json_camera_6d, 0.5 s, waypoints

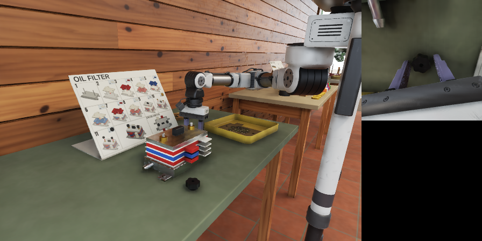R 52 56 951, -2 96 29, -87 -16 47, 50. Base. Camera 346, 2 -96 -29
{"arm": {"position": [0.052, 0.056, 0.951], "rotation": [-0.500, 0.241, -0.832, -0.866, -0.161, 0.474], "gripper": 0.050}, "base": [0.000, 0.000, 0.000]}

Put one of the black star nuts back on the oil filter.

{"arm": {"position": [0.052, 0.056, 0.951], "rotation": [-0.500, 0.241, -0.832, -0.866, -0.162, 0.474], "gripper": 0.025}, "base": [0.000, 0.000, 0.000]}
